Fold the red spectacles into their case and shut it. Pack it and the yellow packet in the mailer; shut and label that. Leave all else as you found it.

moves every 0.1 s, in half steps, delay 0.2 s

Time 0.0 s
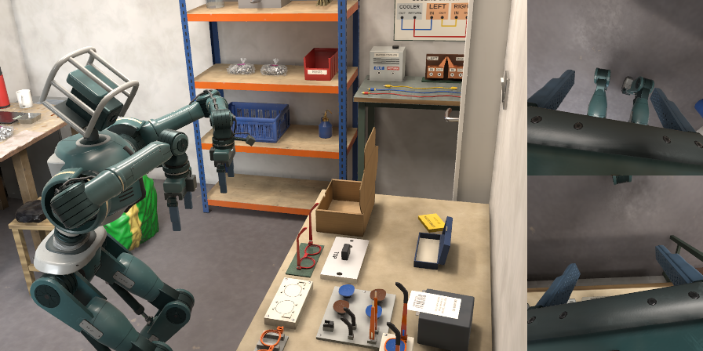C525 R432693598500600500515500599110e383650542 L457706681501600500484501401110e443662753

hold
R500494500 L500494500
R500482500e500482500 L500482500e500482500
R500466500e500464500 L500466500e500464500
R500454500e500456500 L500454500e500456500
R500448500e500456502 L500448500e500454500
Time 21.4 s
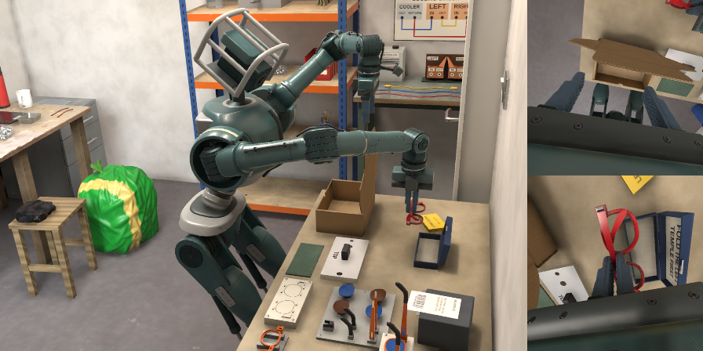C525 R591713626500600500594500467006e525643593 L569656678501600500467500406084e555617750

hold
R510510477
R519520455
R524530443
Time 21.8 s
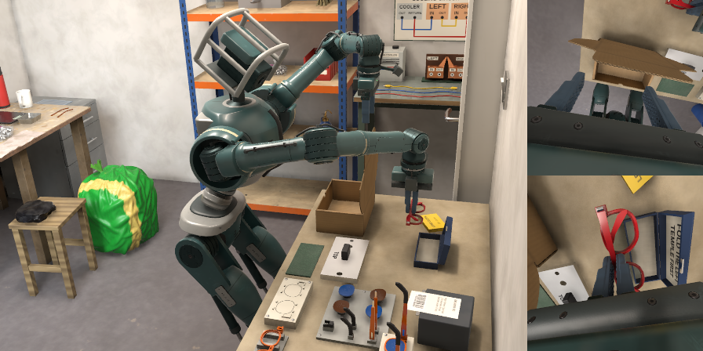C525 R592714624500600500595500467006e525644592 L569656679501600500467500406084e555617750

R526536444500500498500
R519546459
R512554475
R505554490
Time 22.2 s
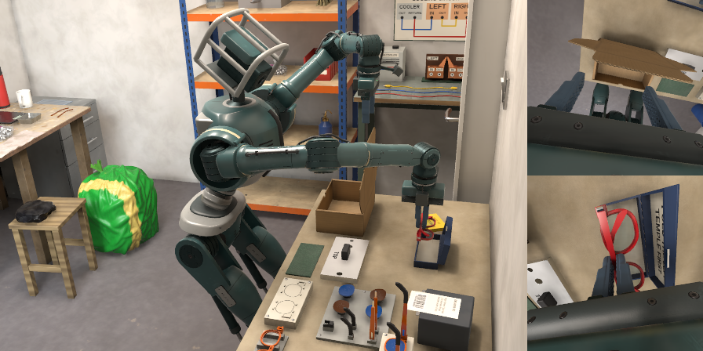C525 R597722613500600500594500467006e526651591 L569656678501600500467500406084e555617750

R502548498
R500528500
hold
hold
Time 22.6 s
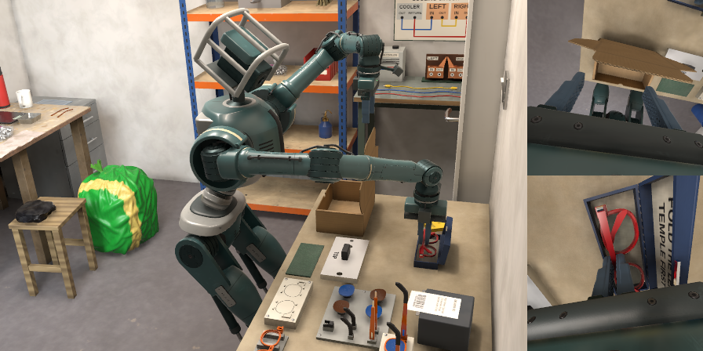C525 R598732611500600500594500467006e527657592 L569656678501600500467500406084e555617750

hold
R500500500
R500504500
R500508500
R500512500
R500512500
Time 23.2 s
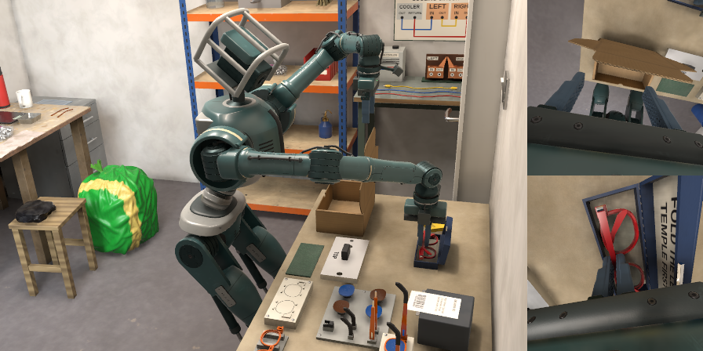C525 R597732611500600500594500467006e527657591 L569656678501600500467500406084e555617750

R500510500
R500510500
R500512500
R500512500
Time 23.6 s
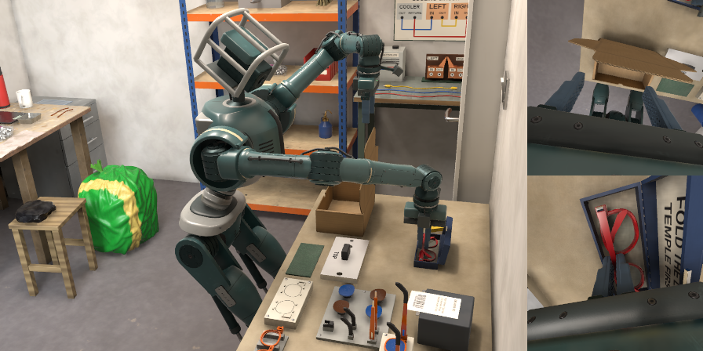C525 R597735611500600500594500467006e527659592 L569656678501600500467500406084e555617750

R500512500
R500510500
R500500500
hold
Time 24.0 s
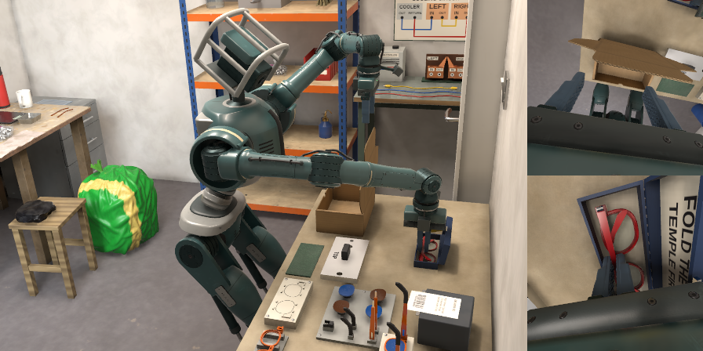C525 R597737611501600500594499467006e527660592 L569656679501600500467500406084e555617750

hold
hold
hold
hold
R500500500500500500510
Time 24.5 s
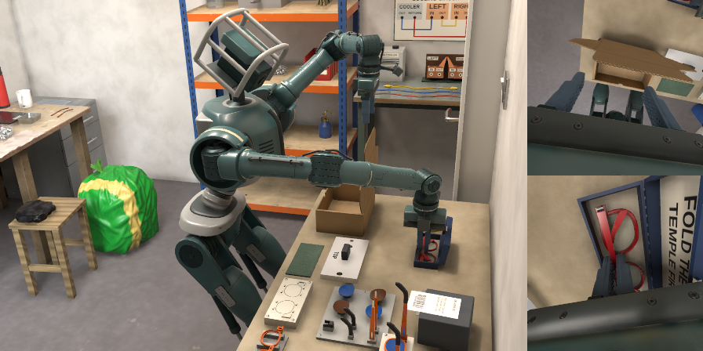C525 R597737611501600500595500467006e527660592 L569656679501600500467500406084e555617750

R500500500500500500507
hold
hold
R500498500
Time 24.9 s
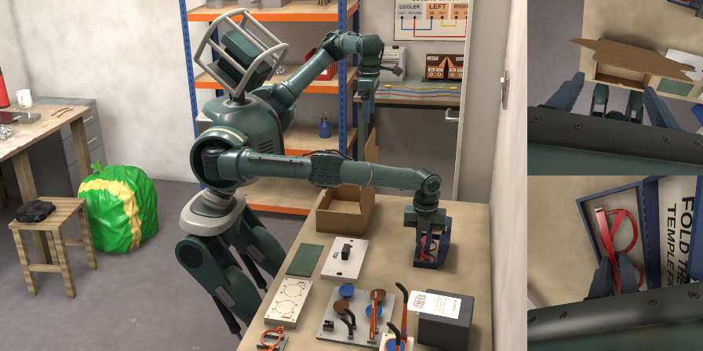C525 R597737611500600500595500467013e527660592 L569656678501600500467500406084e555617750

R500478500
R502452500500500500540
R510426497500500500540
R520412493500500498540
R529420490499500492540
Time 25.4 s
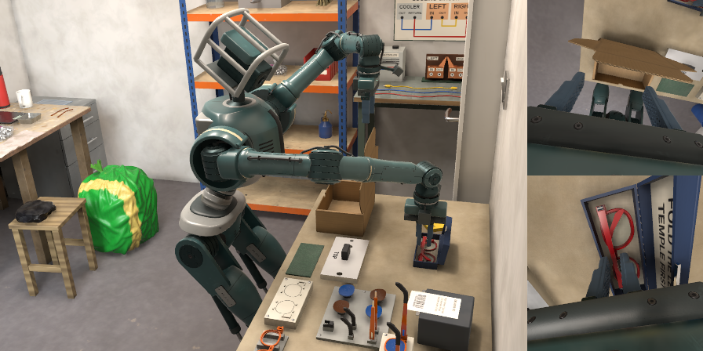C525 R598727611501600500594499467025e527655592 L569656678501600500467500406084e555617750

R531442490495498488540
R520466493495498490540
R508488499498500496540
R502500500500500500540
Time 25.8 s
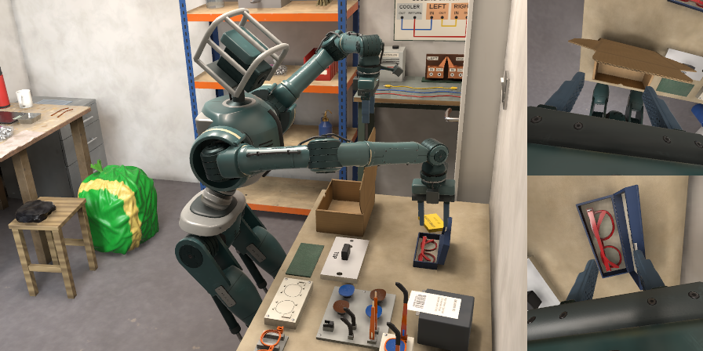C525 R604714609508600497594492468061e527650593 L569656679501600500467500406084e555617750

R500502500500500500538
hold
hold
hold
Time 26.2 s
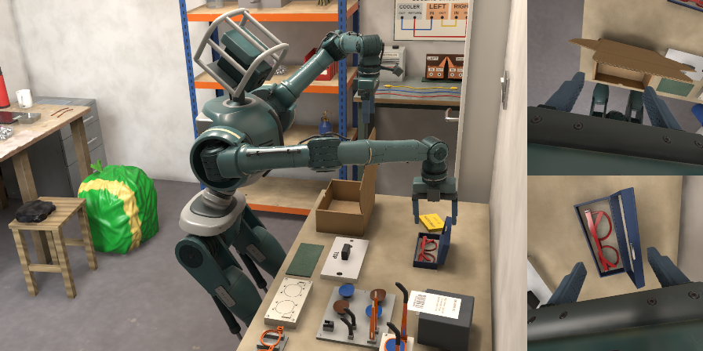C525 R604713609508600497594492468097e527650593 L569656679501600500467500406084e555617750

R500518500
R500538500
R500554500
R500560500
